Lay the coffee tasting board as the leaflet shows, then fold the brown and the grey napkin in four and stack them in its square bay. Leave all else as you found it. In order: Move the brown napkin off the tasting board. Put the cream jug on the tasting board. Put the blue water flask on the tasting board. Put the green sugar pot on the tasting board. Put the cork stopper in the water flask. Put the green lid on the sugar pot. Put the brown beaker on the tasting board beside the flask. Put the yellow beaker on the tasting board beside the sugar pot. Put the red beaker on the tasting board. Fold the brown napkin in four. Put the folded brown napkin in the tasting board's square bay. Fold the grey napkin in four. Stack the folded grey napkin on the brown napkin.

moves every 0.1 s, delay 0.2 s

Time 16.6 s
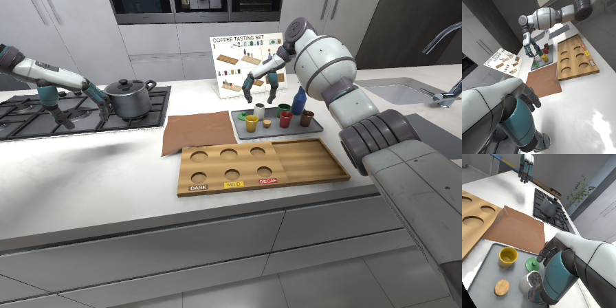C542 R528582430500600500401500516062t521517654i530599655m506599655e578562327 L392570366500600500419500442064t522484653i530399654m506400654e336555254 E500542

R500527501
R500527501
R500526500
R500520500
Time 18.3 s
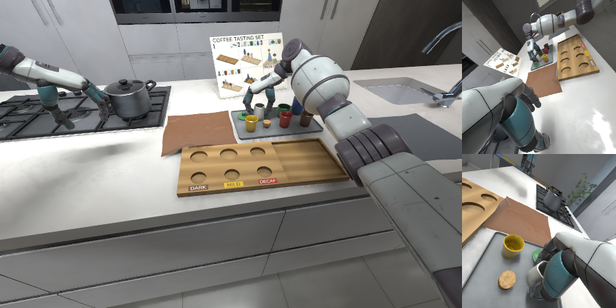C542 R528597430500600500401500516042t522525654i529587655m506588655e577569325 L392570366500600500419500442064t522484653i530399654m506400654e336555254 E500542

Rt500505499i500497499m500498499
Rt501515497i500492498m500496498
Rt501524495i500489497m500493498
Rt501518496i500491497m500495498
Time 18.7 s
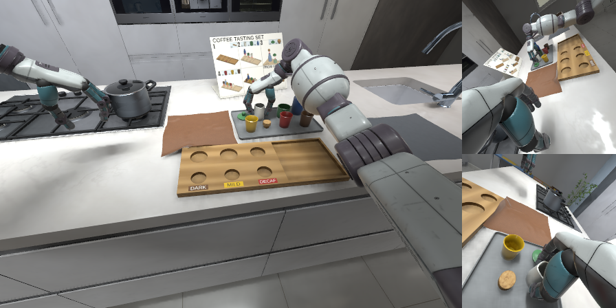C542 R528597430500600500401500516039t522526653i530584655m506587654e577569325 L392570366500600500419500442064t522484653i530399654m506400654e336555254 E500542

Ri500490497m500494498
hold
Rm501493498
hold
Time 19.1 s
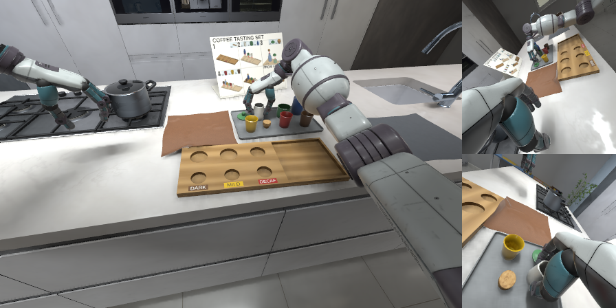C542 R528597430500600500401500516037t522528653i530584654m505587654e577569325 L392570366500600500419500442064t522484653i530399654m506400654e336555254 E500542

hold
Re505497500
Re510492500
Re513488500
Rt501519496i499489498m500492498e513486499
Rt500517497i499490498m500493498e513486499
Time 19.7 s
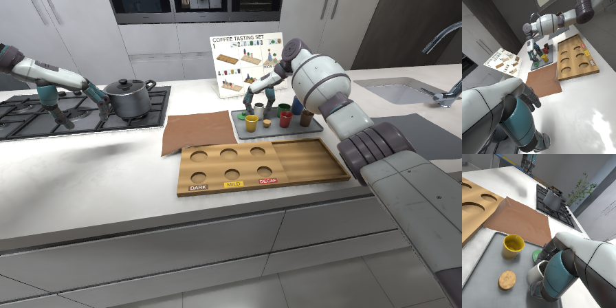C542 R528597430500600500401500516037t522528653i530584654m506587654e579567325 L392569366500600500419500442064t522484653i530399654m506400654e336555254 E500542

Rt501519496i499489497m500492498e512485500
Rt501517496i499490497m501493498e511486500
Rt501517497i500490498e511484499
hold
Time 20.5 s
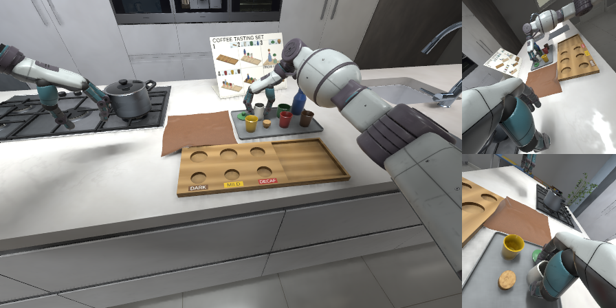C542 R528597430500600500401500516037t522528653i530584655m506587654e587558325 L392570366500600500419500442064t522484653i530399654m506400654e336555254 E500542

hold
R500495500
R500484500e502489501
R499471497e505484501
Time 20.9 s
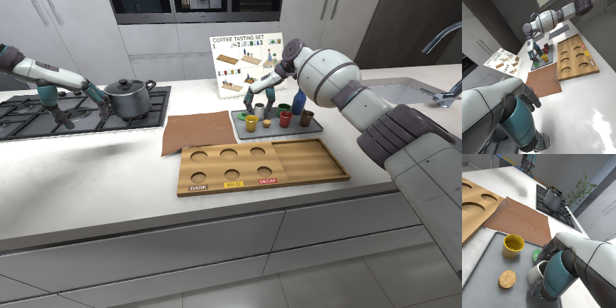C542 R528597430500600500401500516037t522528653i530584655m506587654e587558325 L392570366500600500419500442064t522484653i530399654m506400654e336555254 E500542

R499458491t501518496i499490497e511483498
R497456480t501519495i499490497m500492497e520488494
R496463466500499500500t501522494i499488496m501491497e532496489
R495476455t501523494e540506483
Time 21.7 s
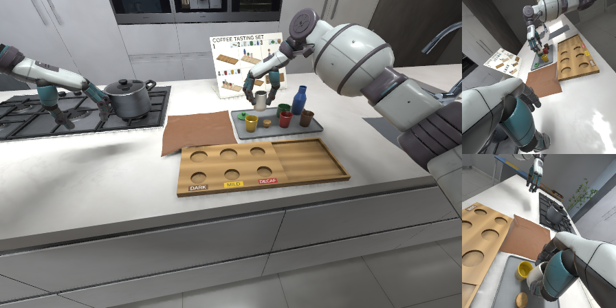C542 R525575406501600501401500514035t522529653i530583654m506587654e608555317 L392570366500600500419500442064t522484653i530399654m506400654e335555254 E500542

R493501445e530510479
R493502445498498501500e527509480
R493508447498498501500e525510480
R494516453499498501500
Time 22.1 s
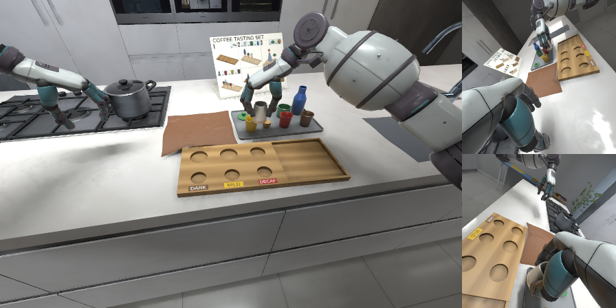C542 R522576384500600501401500511035t522529653i530583654m506587654e621559308 L392570366500600500419500442064t522484653i530399654m506400654e336555254 E500542

R495525465
R496529477
R498529489
R499523495499499500500
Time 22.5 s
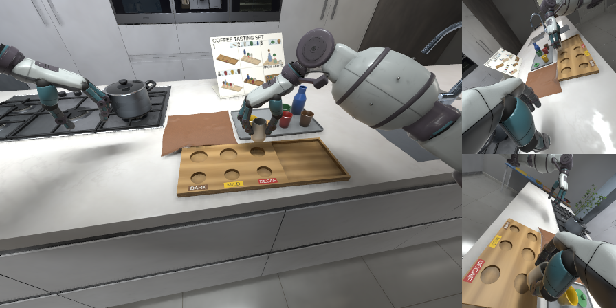C542 R520583370500600501400500510035t522529653i530583654m506587654e627563303 L392569366500600500419500442064t522484653i530399654m506400654e335555254 E500542

R500513499
hold
hold
hold
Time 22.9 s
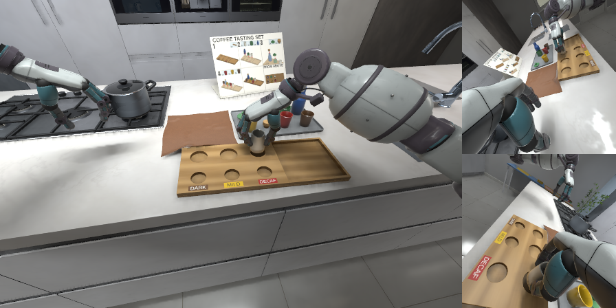C542 R520590368500600500400500509035t522529653i530583654m506587654e629568300 L392570366500600500419500442064t522484653i530399654m506400654e336555254 E500542

R501501500
R501504499
R501505499
R501505499
R501504500
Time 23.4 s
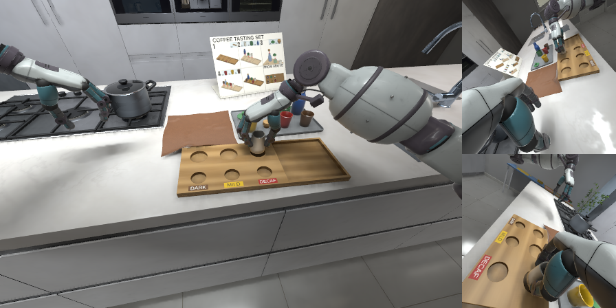C542 R520591367500600500400500509035t522529653i530583654m506587654e629568300 L392570366500600500419500442064t522484653i530399654m506400654e336555254 E500542

R500504500
R500503500
R500503500
R500503500
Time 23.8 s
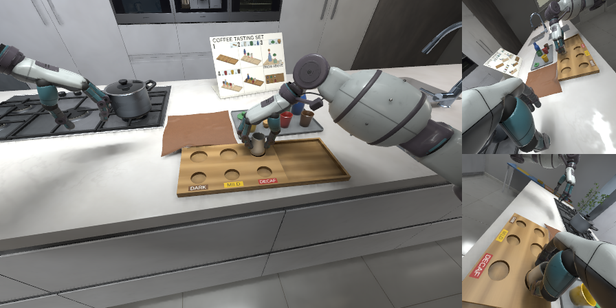C542 R521593367500600500400500509035t522529653i530583654m506587654e629569299 L392570366500600500419500442064t522484653i530399654m506400654e336555254 E500542

R500505500
R500507500
R500507500
R500505500
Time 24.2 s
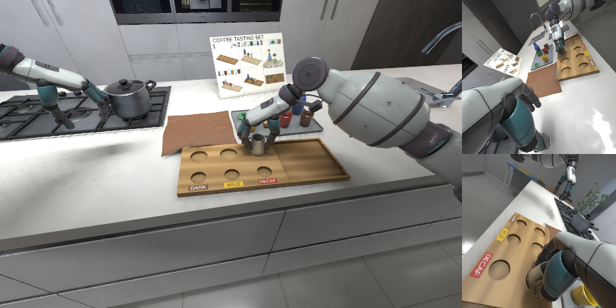C542 R521595368500600500400500509035t522529653i530583654m506587654e629570299 L392570366500600500419500442064t522484653i530399654m506400654e336555254 E500542

R500504500
hold
hold
R500500501
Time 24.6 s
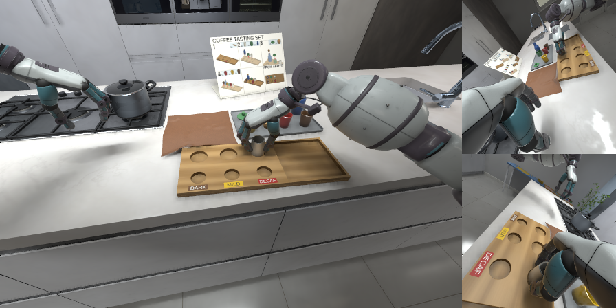C542 R520596368500600500400500509035t522529653i530582654m506586654e629571299 L392569366500600500419500442064t522484653i530399654m506400654e336555254 E500542

hold
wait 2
R500500500
hold
hold
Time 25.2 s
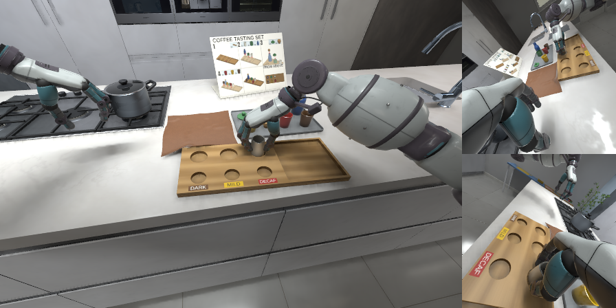C542 R521596367500600500400500509035t522529653i530582654m506587654e629571298 L392570366500600500419500442064t522484653i530399654m506400654e336555254 E500542

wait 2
Rt501513497i500493498m500495499
Rt500501500i500499500m500499500
Rt500499500i500501500m500501500
hold
Rt500500499i500501500m500501500
Ri500501500m500501500
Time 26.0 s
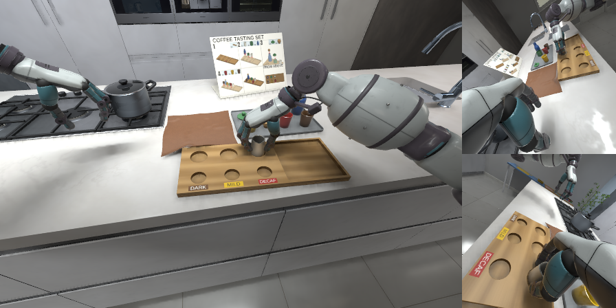C542 R520596367500600500400500509039t522527653i530584654m506588654e629571298 L392570366500600500419500442064t522484653i530399654m506400654e336555254 E500542

Rt500496500i500505500m500505500
Rt499492500i500512500m500509500
Rt499490500i500513500m500509500
Rt499494500
hold
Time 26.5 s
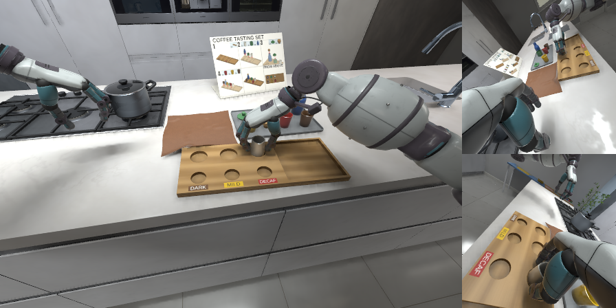C542 R521596367500600500400500509052t522522653i530592654m506595654e629571298 L392570366500600500419500442064t522484653i530399654m506400654e336555254 E500542

hold
R500495500
R500486501i500500501
R503473504t500498500i500503501m500503500
R507461510t500497500i500504500m500504500
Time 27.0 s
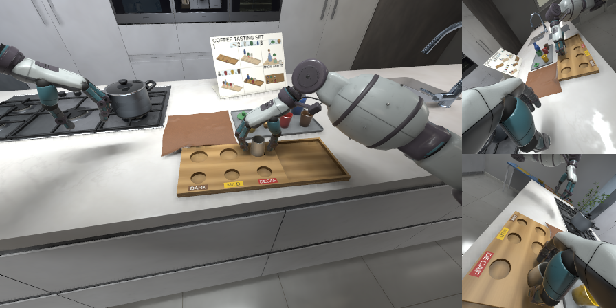C542 R521594367500600500400500509061t521517653i530598654m506598654e629570299 L392570366500600500419500442064t522484653i530399654m506400654e336555254 E500542

R513456518500504500500i500503500
R519462528500511500500e500478506
R525473536500516500500e503480503
R530482542500517500500
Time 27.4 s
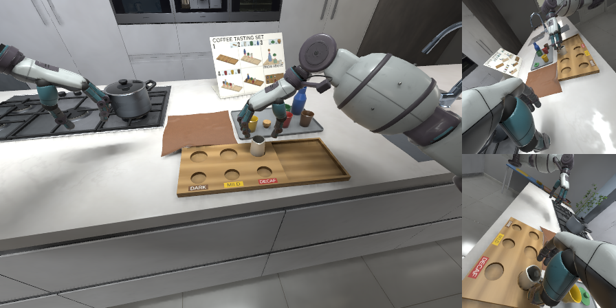C542 R523581371500600500401500511067t521515653i530602654m506602654e628565301 L392570366500600500419500442064t522484653i530399654m506400654e336555254 E500542

R532489544500516500500
R533492545501516500500
R533493545501516499500
R533492545501516499500e496488505
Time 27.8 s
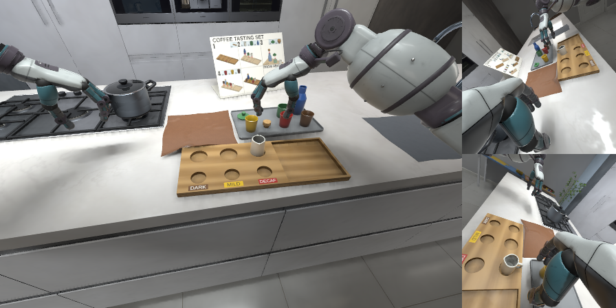C542 R534572387500600499405500532067t521514653i530602655m506602654e628558303 L392569366500600500419500442064t522484653i530399654m506400654e336554254 E500542

R532491545501516499500e494486507
R532492546501517499500e492486508
R532492546501517499500
R533492546501516499500
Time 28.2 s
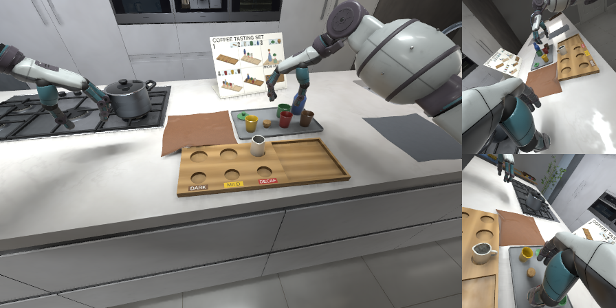C542 R548569406500600499415500553067t521514653i530602655m506602654e626554305 L392569366500600500419500442064t522484653i530399654m506400654e336555254 E500542

R533492545502515499500
R532492545502515499500
R531494544502515499500
R530498543501515499500e478483515
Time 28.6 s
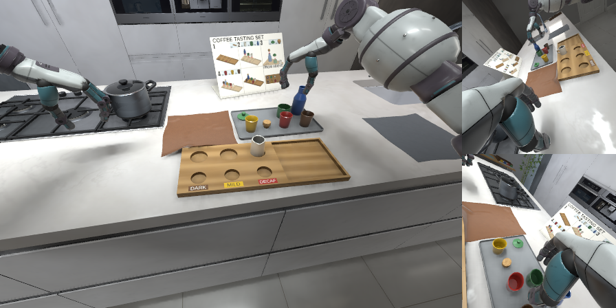C542 R562565426499600499431500572067t521514653i530602655m506602654e618547312 L392570366500600500419500442064t522484653i530399654m506400654e336555254 E500542

R526504536501513499500
R517509524501509499500
R508512512502505498500
R503507504502503499500
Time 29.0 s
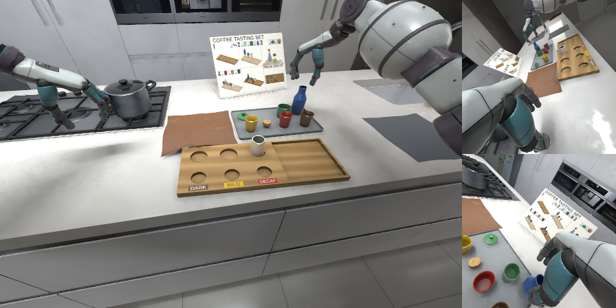C542 R573564441499600499444501583068t521514653i530602655m506602654e611542316 L392570366500600500419500442064t522484653i530399654m506400654e336555254 E500542

R501502500501501499500
hold
R500501501
hold
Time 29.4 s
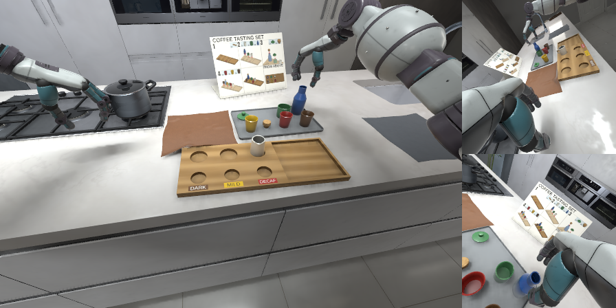C542 R575567444500600500449500586068t521514653i530602655m506602654e610543317 L392570366500600500419500442064t522484653i530399654m506400654e335555254 E500542

hold
hold
R499511501
R497522502
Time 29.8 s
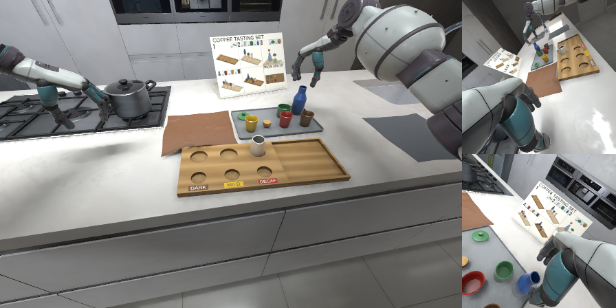C542 R575568444500600500449500586068t521514653i530602655m506602654e610543317 L392570366500600500419500442064t522484653i530399654m506400654e336555254 E500542

R497532502
R499533501
R500535500
R500533499e505515495
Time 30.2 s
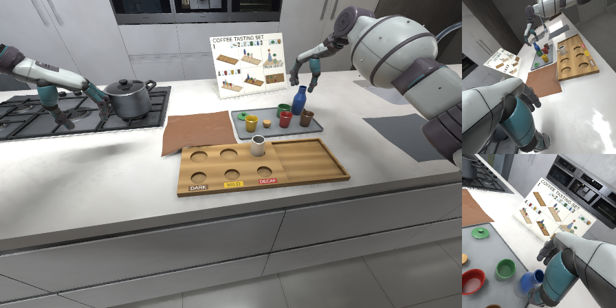C542 R574577445500600500449500586068t521514653i530602655m506602654e610549316 L392570366500600500419500442064t522484653i530399654m506400654e336555254 E500542

R500530499
R501525500
R500515500
hold
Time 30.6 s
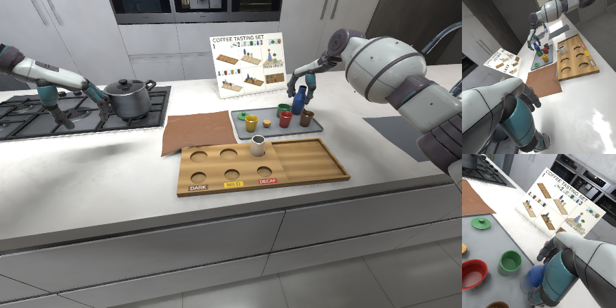C542 R574588445500600500449500586068t521514653i530602655m506602654e611553315 L392570366500600500419500442064t522484653i530399654m506400654e336555254 E500542

hold
R500500499t500503500i500498500m500498500
Rt500506500i500495500m500495500
hold
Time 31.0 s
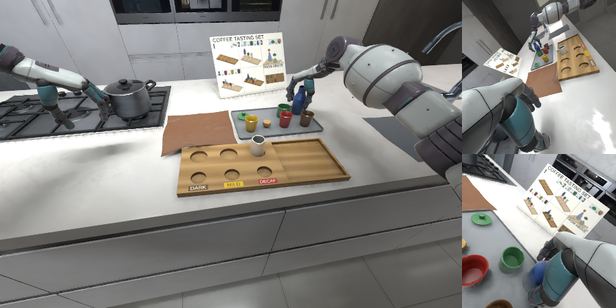C542 R574592445500600500449500586068t521514653i530602655m506602654e611555315 L392570366500600500419500442064t522484653i530399654m506400654e336555254 E500542

Rt500505500i500495500m500495500
Rt500504500i500495500m500495500
Ri500495500m500495500
Rt500498500i500495500m500495500
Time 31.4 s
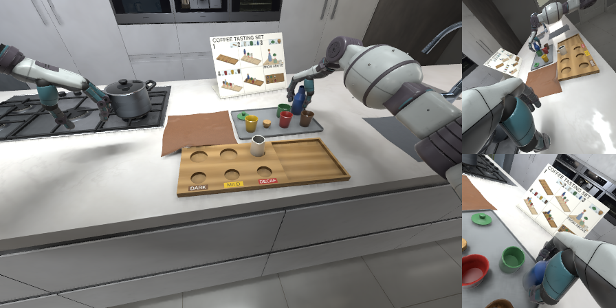C542 R574592445500600500449500586057t521520653i530597655m506597654e612555315 L392570366500600500419500442064t522484653i530399654m506400654e336555254 E500542

Ri500495500m500495500
Ri500494500m499500500
Ri500495500m500501500
R500500500i500494500m500502500
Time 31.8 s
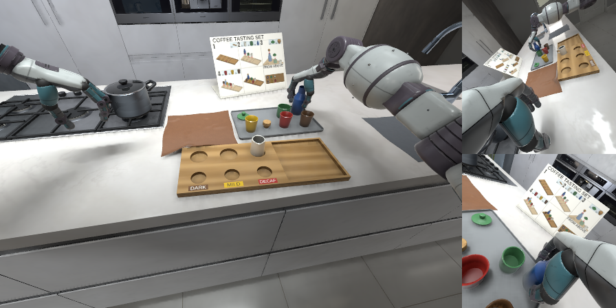C542 R574592445500600500449500586051t521520653i530591655m506592655e612555315 L392570366500600500419500442064t522484653i530399654m506400654e336555254 E500542

Rt501506500i500497500m500497500
Rt501515499i500492498m500494499
Rt502524496i499488496m500491498
Rt502524496i499486496
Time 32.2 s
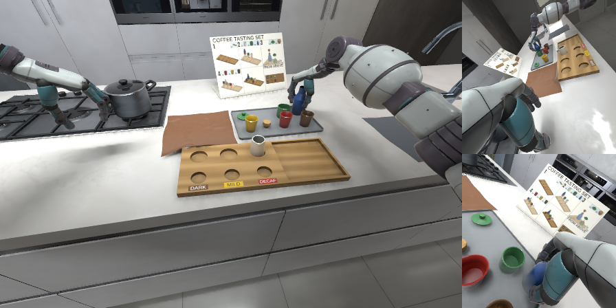C542 R574592445500600500449500586050t521519653i530586655m506592655e611555315 L392570366500600500419500442064t522484653i530399654m506400654e336555254 E500542

Rt501525495i499484496m501490498
Rt501524495
hold
hold
R500488500
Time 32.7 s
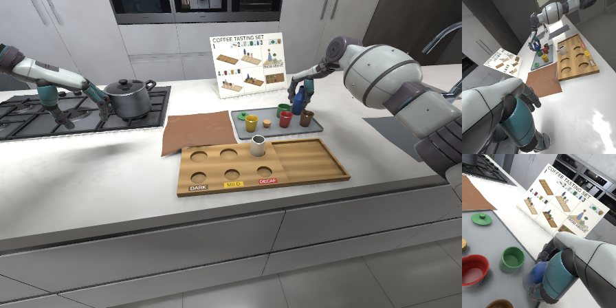C542 R574592445500600500449500586045t522522653i530586654m506589655e611555315 L392570366500600500419500442064t522484653i530399654m506400654e336555254 E500542

R499474499
R493458496
R486453489e505480500
R474459480500498500500e510486495
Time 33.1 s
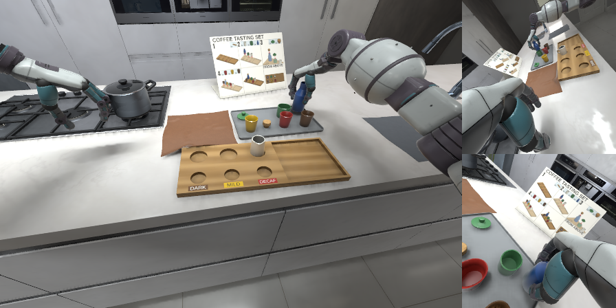C542 R573583444500600500449500586045t522523653i530586655m506590655e611552315 L392570366500600500419500442064t522484653i530399654m506400654e335554254 E500542

R465471473500496500500e512494493
R458487468500495500500e513502492
R456495466499495501500e512504492
R455500465499495501500
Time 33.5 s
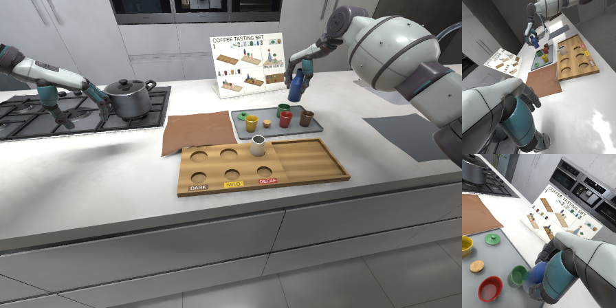C542 R563571436500600501446500584045t522523653i530586655m506590655e615548314 L392570366500600500419500442064t522484653i530399654m506400654e336555254 E500542

R455499465499495501500
R454500465499496500500
R454499465500496501500
R454500465500495501500
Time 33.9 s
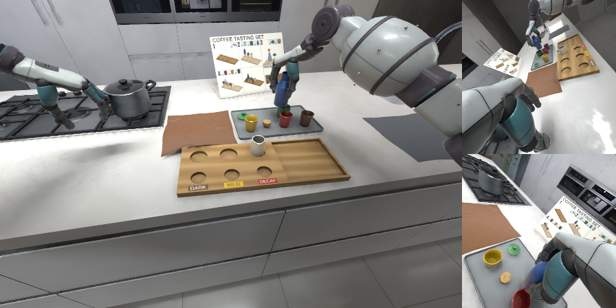C542 R545571421500600500441500580045t522523653i530586655m506590655e619550311 L392570366500600500419500442064t522484653i530399654m506400654e335555254 E500542

R455500465499495501500e498503501
R455500466499496500500e495500503
R455499466499496500500e494499504
R454500465499495500500
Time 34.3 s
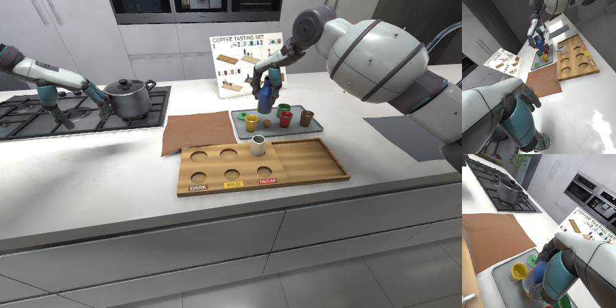C542 R526571407500600501436499577045t522523653i530586655m506590655e619553310 L392570366500600500419500442064t522484653i530399654m506400654e335555254 E500542

R454500465499495501500
R454499465500495501500
R455499465500496500500
R455499465499496500500e483499510
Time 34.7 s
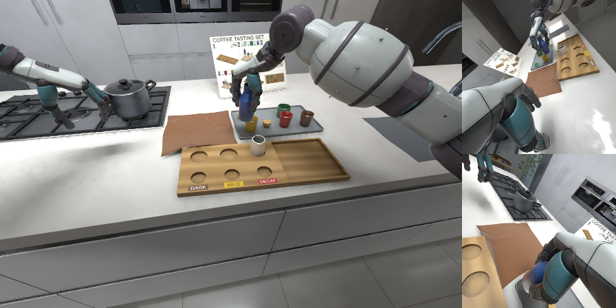C542 R506571391500600501431500572045t522523653i530586655m506590655e615554313 L392570366500600500419500442064t522484653i530399654m506400654e336555254 E500542

R455499466499496500500t500524495m500491497e483499510
R455499466500495501500e480500511
R455501465500495500500e479502511
R456504466500495500500e477502511
